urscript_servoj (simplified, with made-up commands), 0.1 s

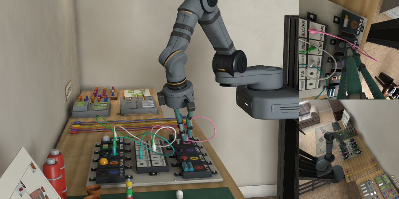R joints -18 -24 28 121 -23 57 64, 396 175 63, -16 -28 -95, -48 -82 32, 15. Torso joints 711. Camera 596 1640 515, -5 -98 -21, -100 6 -3
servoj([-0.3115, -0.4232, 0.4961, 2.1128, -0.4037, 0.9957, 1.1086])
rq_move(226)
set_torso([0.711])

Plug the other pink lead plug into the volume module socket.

servoj([-0.3146, -0.4170, 0.5177, 2.0906, -0.4061, 1.0181, 1.0929])
rq_move(255)
